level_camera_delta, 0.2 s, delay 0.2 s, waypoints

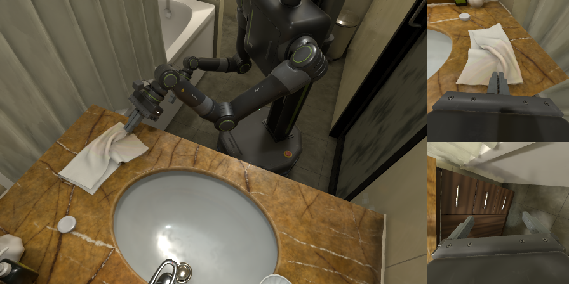R -170 958 931, -45 57 -69, -6 75 66, 110. L -249 690 542, -60 60 -53, -66 0 75, 2. Camera 1527, 3 81 58, 100 -4 0

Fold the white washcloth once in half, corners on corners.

R500499500500500500500 L527468472500499500501
